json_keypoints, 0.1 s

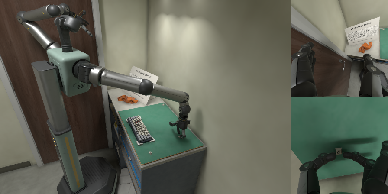R 516 -645 30, 1 3 -100, 49 87 3, 15, tips 0 -17 129, 23 102 129, 0 16 131, -23 102 129. L 327 243 675, 75 16 -64, -17 -89 -42, 126, tips 0 76 145, 23 -74 147, 0 -74 147, -23 -74 147. Base. Camera -322 -1169 871, 59 64 -48, 74 -67 2
{"right": {"points": [514.4, -648.5, 150.4, 507.4, -660.3, 29.8, 524.7, -629.4, 31.0], "thumb": [0.0, -17.3, 129.0], "index": [23.0, 102.1, 129.3], "middle": [0.0, 15.8, 130.6], "ring": [-23.0, 102.1, 129.2]}, "left": {"points": [237.1, 224.7, 751.8, 314.8, 178.0, 644.4, 339.6, 308.6, 705.1], "thumb": [0.0, 75.7, 144.9], "index": [23.0, -74.1, 146.5], "middle": [0.0, -74.1, 146.5], "ring": [-23.0, -74.1, 146.5]}, "base": [0.0, 0.0, 0.000]}

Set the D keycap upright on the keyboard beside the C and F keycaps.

{"right": {"points": [515.0, -647.8, 142.2, 508.1, -659.9, 21.6, 525.6, -628.5, 22.8], "thumb": [0.0, -18.1, 129.2], "index": [23.0, 102.4, 129.0], "middle": [0.0, 15.4, 130.6], "ring": [-23.0, 102.4, 129.0]}, "left": {"points": [237.2, 225.0, 751.7, 315.0, 178.1, 644.5, 339.8, 308.8, 704.9]}, "base": [-0.2, -0.1, 0.000]}
